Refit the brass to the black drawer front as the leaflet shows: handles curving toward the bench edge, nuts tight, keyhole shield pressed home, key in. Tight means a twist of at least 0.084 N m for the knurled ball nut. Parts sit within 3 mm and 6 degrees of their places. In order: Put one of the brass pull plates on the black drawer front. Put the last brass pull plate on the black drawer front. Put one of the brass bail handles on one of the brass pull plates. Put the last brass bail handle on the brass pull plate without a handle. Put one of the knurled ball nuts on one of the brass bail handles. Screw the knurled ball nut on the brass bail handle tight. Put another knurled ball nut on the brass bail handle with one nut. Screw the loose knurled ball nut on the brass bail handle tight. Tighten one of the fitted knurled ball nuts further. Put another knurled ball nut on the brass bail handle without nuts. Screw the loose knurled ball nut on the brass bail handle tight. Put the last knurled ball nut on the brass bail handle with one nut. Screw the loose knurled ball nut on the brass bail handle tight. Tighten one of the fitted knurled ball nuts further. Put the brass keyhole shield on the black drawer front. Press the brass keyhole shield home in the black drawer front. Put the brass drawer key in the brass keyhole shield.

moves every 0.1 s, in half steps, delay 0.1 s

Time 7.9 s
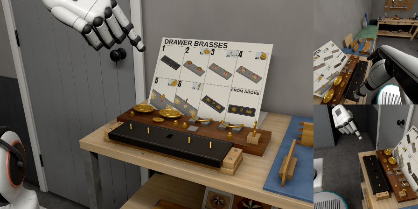C522 R473536443531581550584500446097t521484675i522643678m509562605r486557594l470556585e432482323

R483500502501496499500
R489500502
R493500501
R496498501501498501500
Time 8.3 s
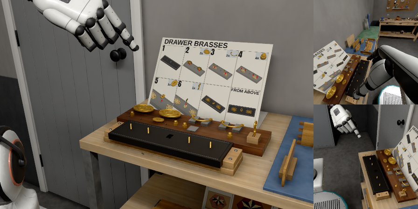C522 R469536443532580551585499448097t521484675i522643678m509562605r486557594l470556585e433482323

hold
hold
hold
hold
hold
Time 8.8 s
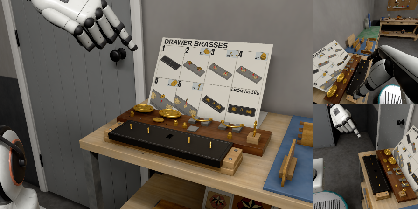C522 R469536444531580552586500449097t521484675i522643678m509562605r486557594l470556585e433482323

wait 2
R503502497
R503510497e500510500
R501522499e500522503
R501534501e500534503
R501542501e500540503
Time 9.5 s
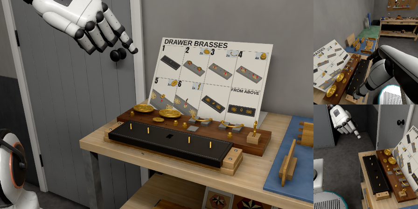C522 R469540443531580551586500449097t521484675i522643678m509562605r486557594l470556585e433486323

R501552499e501542501
R501546499e500540500
R501542499e500540500
R500536500e500540500
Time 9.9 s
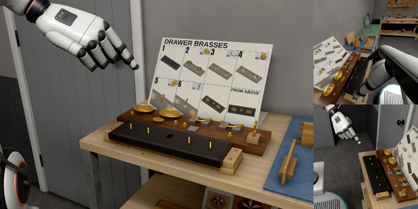C522 R469550444531580552586500449097t521484675i522643678m509562605r486557594l470556585e433495323

R501538499e501540501
R501538499e501540501
R501540499e501540501
R500536500e501540501
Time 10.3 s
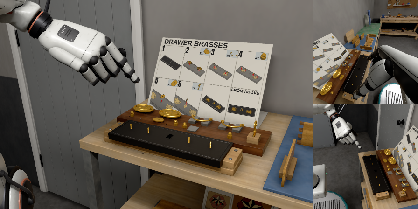C522 R469559444531580552586500449097t521484675i522643678m509562605r486557594l470556585e433504323

R500540500e501540501
R501542499e501540501
R501540499e500540500
R501534499e500540500
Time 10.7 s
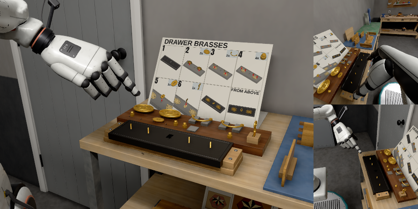C522 R469568444531580551586500449097t521484675i522643678m509562605r486557594l470556585e433513323

R501538499e501542501
R500540500e501542501
R500532500e501540501
R501520499e500534500
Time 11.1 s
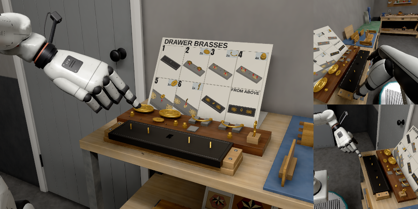C522 R469576444531580552586500449097t521484675i522643678m509562605r486557594l470556585e433522323

R501508499e500518500
hold
hold
hold
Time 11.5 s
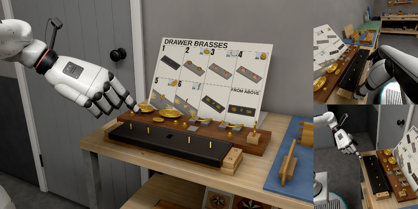C522 R469578444531580552586500449097t521484675i522643678m509562605r486557594l470556585e433524323

hold
R507506510t500502501i500499500
R515512522t500507501i500494500
R524520535t500511501i500492499
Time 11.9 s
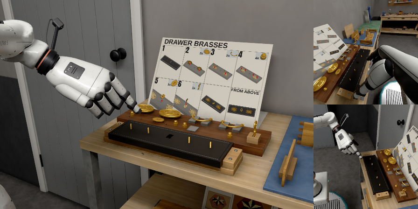C522 R471579446531580551586500449093t522486676i522639679m509562605r486557594l470556585e432523325

R527522541501502499500t500513501i500492499
R523518536i500491500
R516512526i500488500
R509506513t500504498i500495500
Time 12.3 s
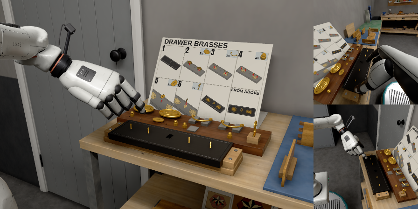C522 R475583454532580551585500448072t522500677i522626678m509562605r486557594l470556585e430521333

Rt500509500i500496500
Rt500511500
Rt500504501i500491500m500500499r500500499l500500499
Rt500499500i500499500m500500501r501500500l500499500
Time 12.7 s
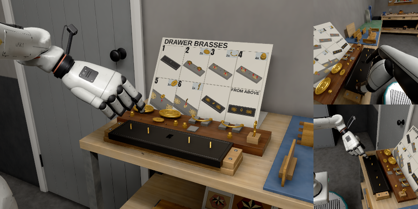C522 R476583454532580552585500448060t522510677i522620678m509562605r486557594l470556585e430521334

Rt499500500i500499500m500500501
Rt500511499i500492499m500500498r500501498l501500498
Rt500499500i500502500m500500499r499500500l501500500
Rt500500499i499503500
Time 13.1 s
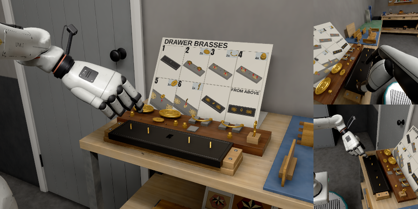C522 R476583454532580552585500448053t521514677i522615678m509562604r486557592l470555584e430521334

Rt500498500i500506500m500500501l500500501
R501500501t500502500i500501500m500500501
R502504514
R503508533
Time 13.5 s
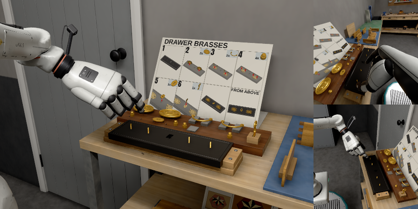C522 R476584456532580552585500448057t521513677i521620678m509562605r486557594l470555585e430521335

R506516557
R510520575500498500500
R511526588
R510526594
